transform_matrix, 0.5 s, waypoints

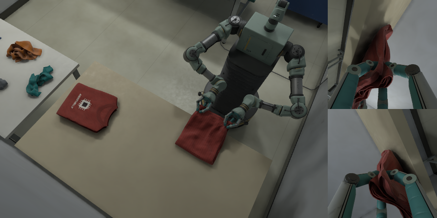R 628 -99 76, 98 -6 -20, -5 86 -51, 7, tips 0 -13 144, 10 5 144, -10 3 144. L 618 100 76, 96 -20 -20, 27 85 45, 7, tips 0 12 144, 11 -6 144, -10 -4 144. Base. Camera 1351 81 1506, -38 -24 -90, -57 82 2
right matrix: -0.205 -0.049 0.978 0.628 -0.508 0.859 -0.063 -0.099 -0.837 -0.509 -0.201 0.076; gripper: 0.007; thumb: 0.000 -0.013 0.144; index: 0.010 0.005 0.144; middle: -0.010 0.003 0.144
left matrix: -0.077 0.269 0.960 0.618 0.481 0.853 -0.201 0.100 -0.873 0.447 -0.195 0.076; gripper: 0.007; thumb: 0.000 0.012 0.144; index: 0.011 -0.006 0.144; middle: -0.010 -0.004 0.144
base: 0.000 0.000 0.000

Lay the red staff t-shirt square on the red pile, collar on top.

right matrix: -0.645 -0.341 0.684 0.692 -0.529 0.845 -0.077 -0.096 -0.552 -0.412 -0.725 0.213; gripper: 0.000; thumb: 0.000 -0.001 0.139; index: -0.006 -0.003 0.135; middle: 0.006 -0.003 0.135
left matrix: -0.569 0.471 0.674 0.682 0.462 0.861 -0.212 0.103 -0.681 0.190 -0.707 0.213; gripper: 0.000; thumb: 0.000 0.001 0.138; index: -0.005 0.003 0.134; middle: 0.006 0.004 0.135
